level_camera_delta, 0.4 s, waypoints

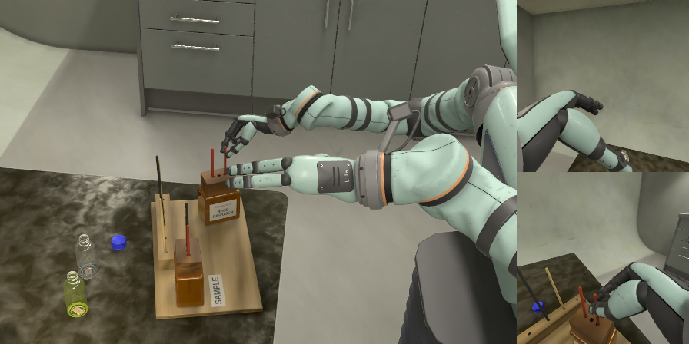R -33 911 1302, -60 69 -39, -54 1 84, 0, tips 13 30 105, 13 49 106, 5 37 61. L 30 534 716, -59 54 60, 80 33 50, 81, tips 13 10 103, 18 -89 104, 3 -89 105. Camera 1843, 2 60 80, 100 -3 0

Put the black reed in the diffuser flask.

R500500500500500500510t500493500i499506500m500500501 L500500500
